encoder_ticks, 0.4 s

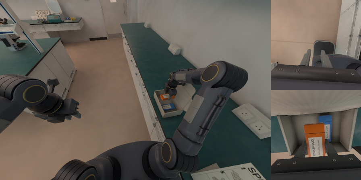R joints 16 29 -5 94 -21 51 82, 461 -381 119, 0 0 -100, -100 -1 0, 51. L joints -25 -19 0 115 -22 84 26, 279 218 359, 17 -1 -99, 0 -100 1, 30. Torso joints 578. Base. Camera 49 -16 740, 65 -13 -75, -20 -98 0
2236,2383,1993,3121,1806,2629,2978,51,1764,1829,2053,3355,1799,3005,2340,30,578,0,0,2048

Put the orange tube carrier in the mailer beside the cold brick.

2228,2438,1994,3038,1817,2653,2980,41,1764,1828,2053,3355,1799,3006,2340,30,578,0,0,2048
